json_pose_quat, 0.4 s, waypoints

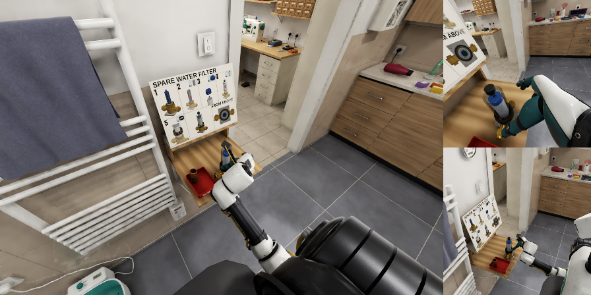R 439 -377 133, 69 0 -72, 0 -100 0, 96, tips 15 -11 123, 24 104 125, 7 104 125, -10 40 66, -21 39 59. Base. Head -35 43. Camera 68 -51 684, 59 -42 -69, -57 -82 1
{"arm": {"position": [0.439, -0.377, 0.133], "rotation": [0.000, 0.928, -0.003, 0.372], "gripper": 0.096, "thumb": [0.015, -0.011, 0.123], "index": [0.024, 0.104, 0.125], "middle": [0.007, 0.104, 0.125], "ring": [-0.010, 0.040, 0.066], "little": [-0.021, 0.039, 0.059]}, "base": [0.000, 0.000, 0.000], "head": [-0.603, 0.744]}

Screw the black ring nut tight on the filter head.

{"arm": {"position": [0.370, -0.382, 0.169], "rotation": [-0.012, 0.938, 0.034, 0.344], "middle": [0.006, 0.104, 0.125], "little": [-0.021, 0.039, 0.058]}}
